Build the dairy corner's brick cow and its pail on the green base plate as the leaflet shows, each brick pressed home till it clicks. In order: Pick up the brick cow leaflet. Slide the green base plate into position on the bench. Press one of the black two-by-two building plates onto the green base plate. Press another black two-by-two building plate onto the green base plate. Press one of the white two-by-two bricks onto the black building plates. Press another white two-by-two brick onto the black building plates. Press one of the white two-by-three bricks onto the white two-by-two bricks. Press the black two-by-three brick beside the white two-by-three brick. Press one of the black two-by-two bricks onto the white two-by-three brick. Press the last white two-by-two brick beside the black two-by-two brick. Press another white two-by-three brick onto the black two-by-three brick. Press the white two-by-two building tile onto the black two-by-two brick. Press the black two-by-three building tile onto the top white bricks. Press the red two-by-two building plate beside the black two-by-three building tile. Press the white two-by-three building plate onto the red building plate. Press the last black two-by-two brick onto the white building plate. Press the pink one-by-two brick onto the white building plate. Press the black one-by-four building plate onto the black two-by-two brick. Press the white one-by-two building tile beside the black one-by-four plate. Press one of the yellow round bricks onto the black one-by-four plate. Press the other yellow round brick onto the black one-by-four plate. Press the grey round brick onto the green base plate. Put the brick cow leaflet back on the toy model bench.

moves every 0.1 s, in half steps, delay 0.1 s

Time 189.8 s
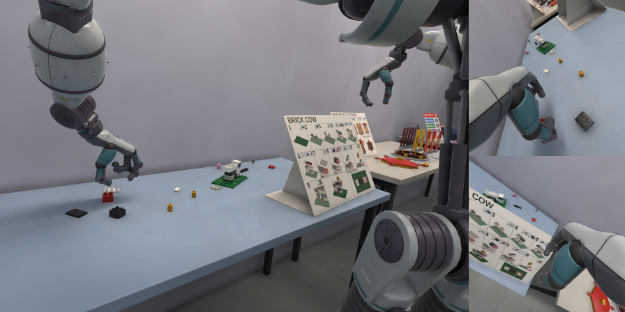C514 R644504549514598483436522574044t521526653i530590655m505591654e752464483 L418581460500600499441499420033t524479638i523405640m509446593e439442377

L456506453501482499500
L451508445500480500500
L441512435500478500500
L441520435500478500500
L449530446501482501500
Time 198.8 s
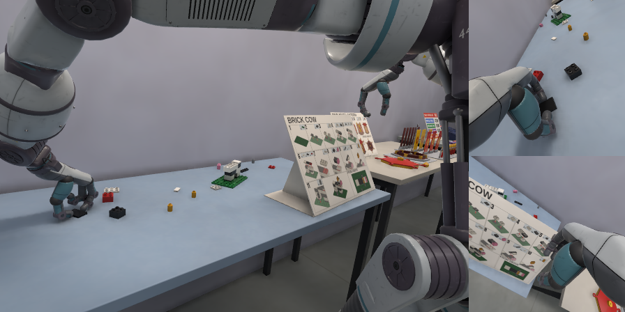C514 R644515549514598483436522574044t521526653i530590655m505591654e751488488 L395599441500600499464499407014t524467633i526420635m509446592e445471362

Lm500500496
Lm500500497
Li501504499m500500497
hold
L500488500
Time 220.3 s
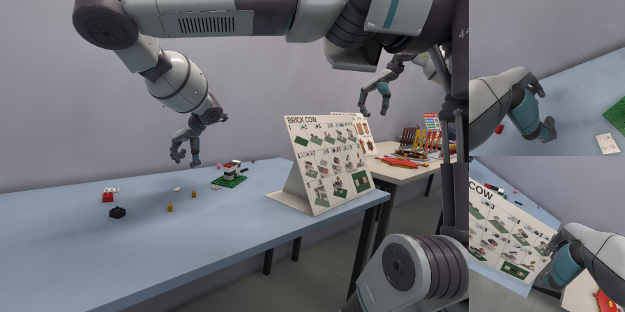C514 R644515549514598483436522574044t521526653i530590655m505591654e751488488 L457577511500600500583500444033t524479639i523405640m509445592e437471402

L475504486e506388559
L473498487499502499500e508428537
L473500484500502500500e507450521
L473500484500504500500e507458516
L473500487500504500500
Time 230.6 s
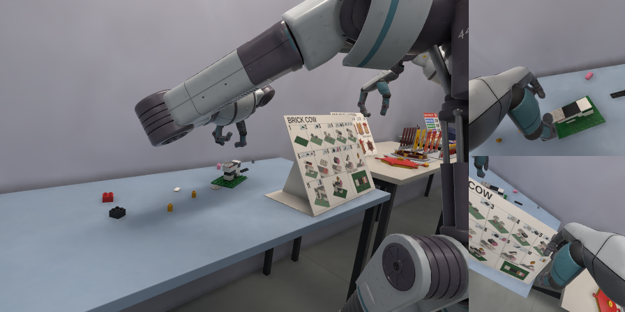C514 R644515549514598483436522574044t521526653i530590655m505591654e751488488 L499561533503600499594497467025t524473633i525410635m509446593e459525429

L500500503500502500500e524536490
Le534548489
L500500500501500501500e535550490
Le525536494
hold
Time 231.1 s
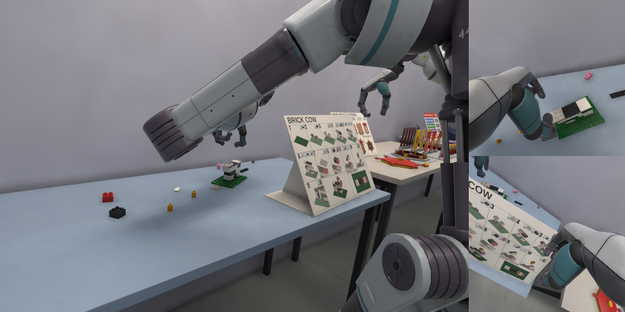C514 R644516549514598483436522574044t521526653i530590655m505591654e751488488 L499561533503600499594497467025t524473633i525410635m509446593e465533427

hold
hold
hold
hold
L484504482t500503500i499497500
L468510459t499506505i499495505
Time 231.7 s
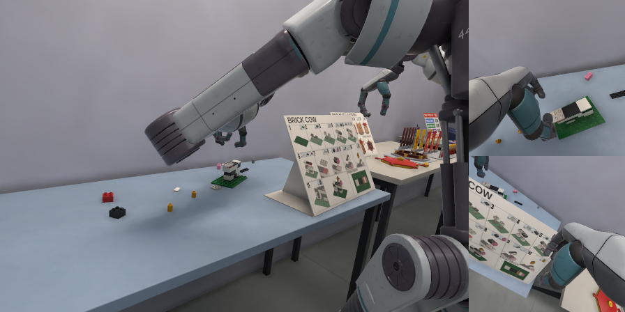C514 R644515549514598483436522574044t521526653i530590655m505591654e751488488 L499561532503600500594497467025t524473633i525410635m509446593e465535425

L449516438
L441520424
L441520424t499501502
L445518431t500500501e452426412
L448516436e453414422
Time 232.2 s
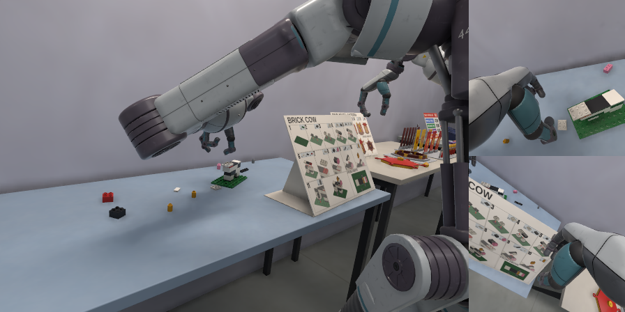C514 R644515549514598483436522574044t521526653i530590655m505591654e751489488 L486565516503600500594497467034t523479638i524405640m509446593e457526406

L452516441e466428426
L455516443e497476421
L455516443500502500500e527520411
L449514441e551550398
L439520428500500503500e575568386
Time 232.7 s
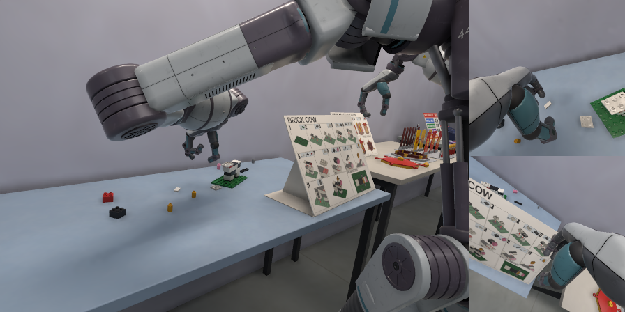C514 R644515549514598483436522574044t521526653i530590655m505591654e751488488 L472570500503600500594497466033t523479639i524405640m509446593e452515384

L429524415e574544378
R500498500501500499500 L422526408e557504378
L418528404501500504500e548480384
L418528404e548474390
L418528404e550472400
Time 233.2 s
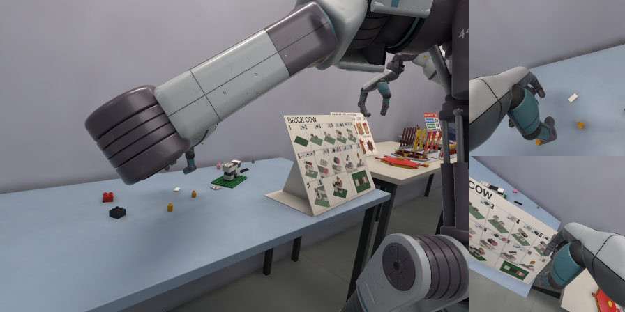C514 R644515549515598484436522574044t521526653i530590655m505591654e751489488 L451577474502600500594498466033t523479639i524405640m509446593e471519347

L418528404e548470412
L418526404e547470422
R500502500 L421528407e543470432
L428528414e537472443
L445528436501498504500e527484465
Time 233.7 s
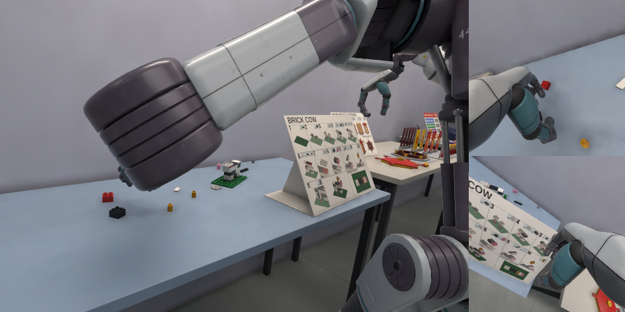C514 R644515549515598484436522574044t521526653i530590655m505591654e751488488 L432583451501600499594498466033t523479639i524405640m509446593e480513330

L466526460e518494479
L486518483e510500490
L496506496500500500500e504504499
hold
hold
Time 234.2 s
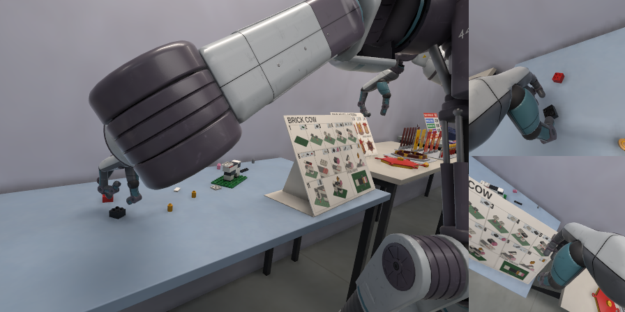C514 R644515549515598484436522574044t521526653i530590655m505591654e751488488 L423589440500600500594500467033t523479639i524405640m509446593e484510325

L497510497t501498496i500501497
L494524492500498500500t501495494i501504495
L494534492501496501500i501504496
L496536493t500497498i501504498
L497534494t500498500i500504500
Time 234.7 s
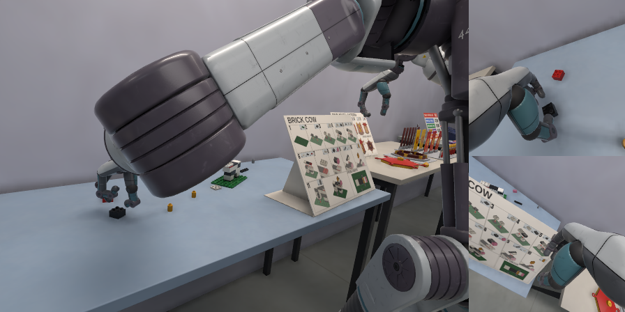C514 R644515549515598484436522574044t521526653i530590655m505591654e751489488 L423593439500600500595500468027t524475634i525409635m509446593e486513325

L499528499i500505500
L500516500t500498500i500505500e497502506
Lt500496500i500505500e497496500
Lt500495500i500505500
Li500505500
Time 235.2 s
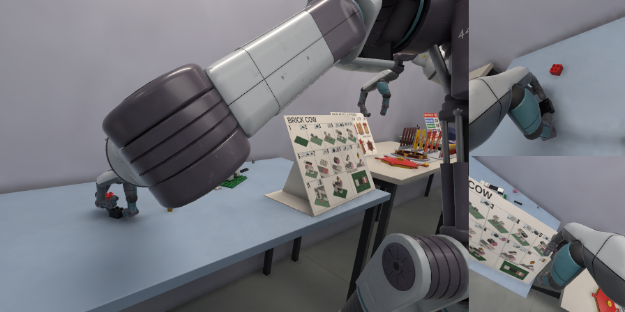C514 R644515549515598484436522574044t521526653i530590655m505591654e751488488 L422599439500600500595501468021t524472634i525415635m509446593e487515326

Lt500497500i500505500
Lt500501500i500501500
Lt501496498i501505498m500500498
Lt501490496i502510495m500501496
L500496500t502485494i503514493
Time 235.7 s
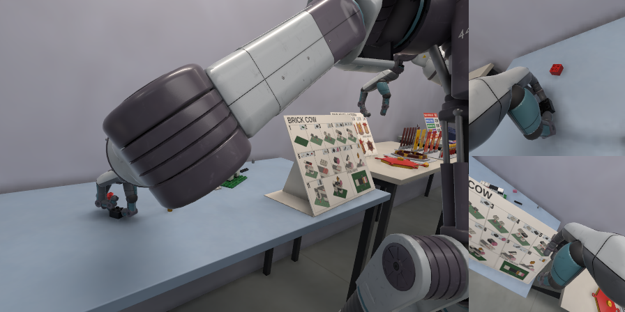C514 R644515549515598484436522574044t521526653i530590655m505591654e751488488 L422599439500600500595501468016t524469634i526420635m509446592e487515325

L500480500m500500496
L506464506t501485495i502516493m500500496
L521462524i502516493m500500496
L541468550m500500496
L562474576m500500496e472522542
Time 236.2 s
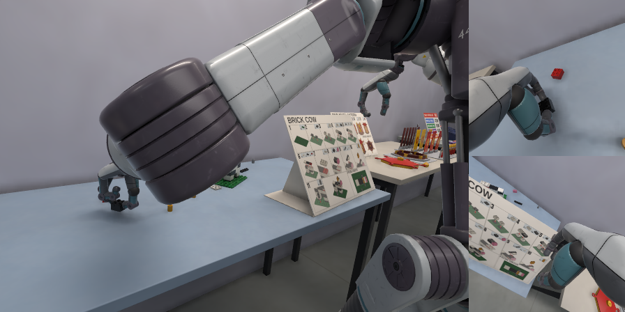C514 R644515549515598484436522574044t521526653i530590655m505591654e751488488 L424593441499600501595501469013t524466633i526420635m509446586e487514325

L576474593499502499500
L583474601499504499500m500500496
L585474602499504499500
L585474602500504500500e455532588
L585474602500504500500i503517492m500498499
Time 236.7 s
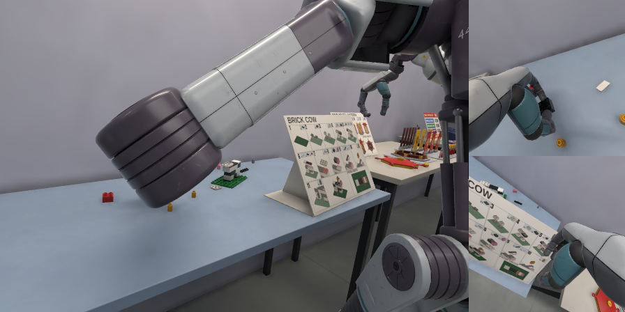C514 R644515549515598484436522574044t521526653i530590655m505591654e751488488 L444586465500600501594501467013t524466633i526420635m509446580e478523340

L583474600499504499500
L582474599499504499500
L579476596499504499500
L575476592499504499500e465516615
L571478588500504500500e470512615
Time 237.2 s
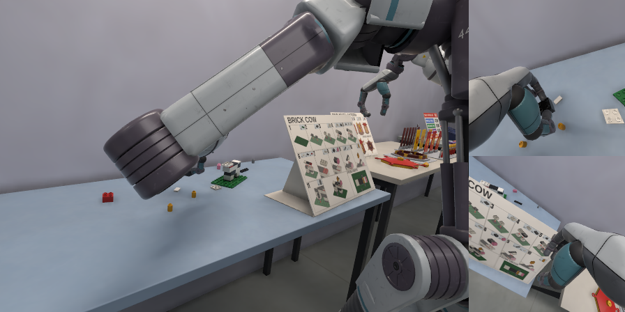C514 R644515549515598484436522574044t521526653i530590655m505591654e750488488 L466579492499600500593501464014t524466633i526420636m509444579e469532369

L569478586e491526613
L571480588500504497500
L572476589
L571480588e527536615
L569484586501502499500e524526612
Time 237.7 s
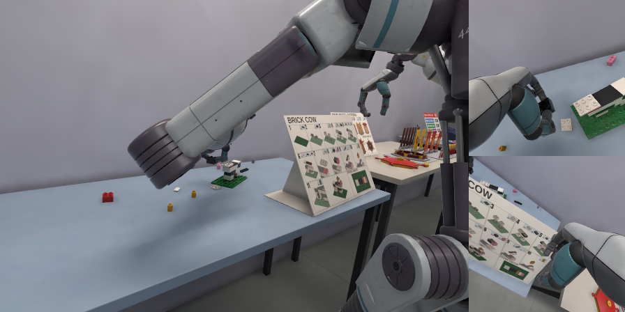C514 R644515549515598484436522574044t521526653i530590655m505591654e750488488 L485573517499600500592501461014t524466633i526420636m509444579e468540400

L561492578e530522598
L544514552
L523522528501502499500
L508520508
hold
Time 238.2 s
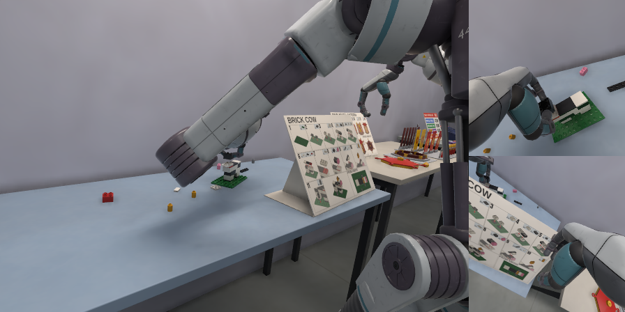C514 R644516549515598484436522574044t521526653i530590655m505591654e751488488 L499573534500600500592500460014t524466633i526420636m509444579e475546420

L499500499
hold
hold
hold
L500504497500498503500
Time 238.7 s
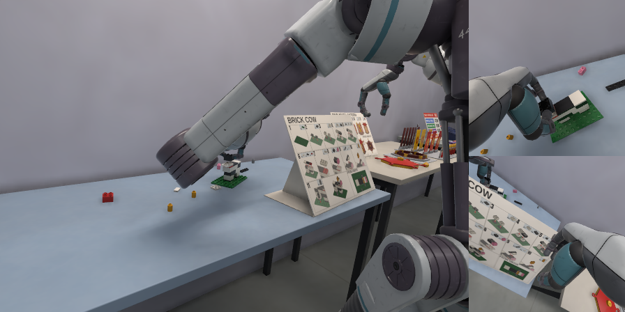C514 R644515549515598484436522574044t521526653i530590655m505591654e751488488 L499574534500600501591500459014t524466633i526420636m509444579e475546420

L500506494
L500508494500498503500
L497506494500496503500
L499510496
L500512500
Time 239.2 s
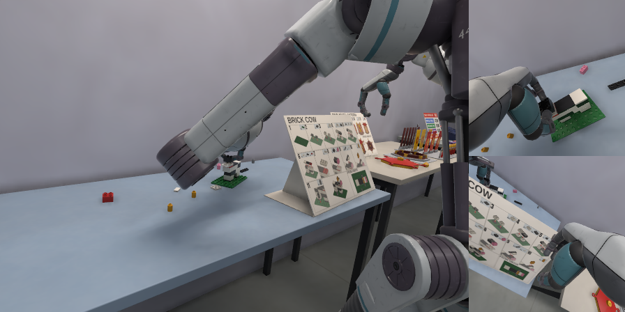C514 R644515549515598484436522574044t521526653i530590655m505591654e751488488 L499575533498600501592502461014t524466633i526420636m509444579e476547419

L500512500
L500512500
L501516499
L501520499
L501522499
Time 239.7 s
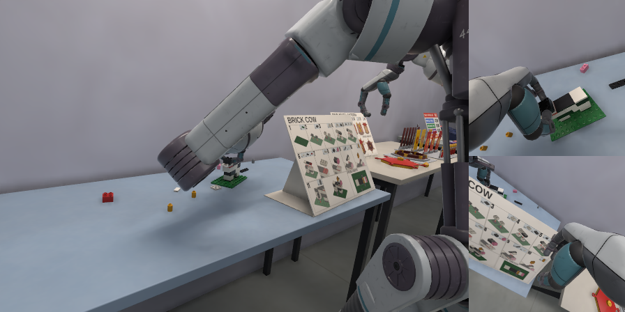C514 R644515549515598484436522574044t521526653i530590655m505591654e751488488 L499577533498600501592503462014t524466633i526420635m509444579e476547419

L501524499
hold
hold
hold
L500512500t501493498i502509497
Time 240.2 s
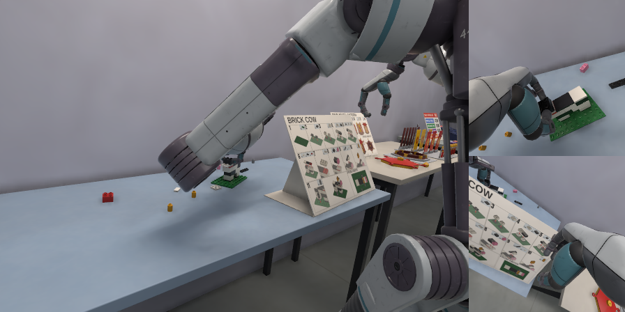C514 R645516549515598484436522574044t521526653i530590655m505591654e751488488 L499578533497600502592503462014t524466633i526420635m509444579e476548418

L500502500t500500501i500501500
L500500500t500501500i500499500
hold
Lt500502500i500499500
Lt500502500
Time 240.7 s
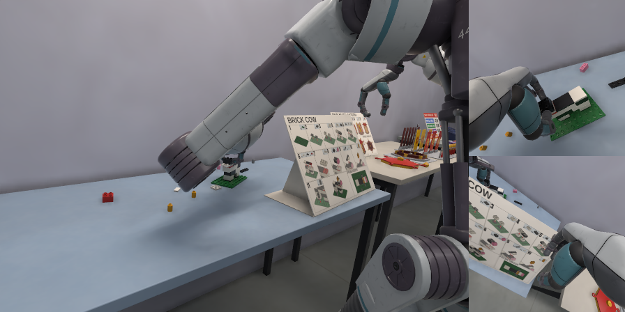C514 R644515549515598484436522574044t521526653i530590655m505591654e751488488 L499577533498600501592503462016t524467633i526418635m509444579e476548419

Lt500506500i499495500m500500501
L499498501t500507501i499491500m500501506
L499476501500502500500t500504500i499493500m500502509e489488508
L500454503499506499500i500497500m500502509
L499448513497514500500t500499500m500500507
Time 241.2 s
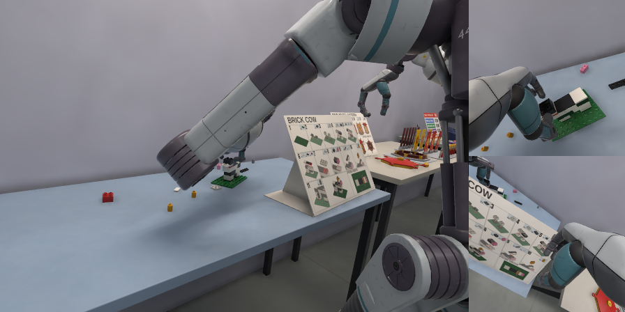C514 R644515549515598484436522574044t521526653i530590655m505591654e751488488 L499574533497600501592503461026t524474633i525410635m509446586e476547419

L496458524496526501500m500500505
L491468540494536503500
L490478549494542503500
L490488555494544503500
L490494555496546504500e469460517
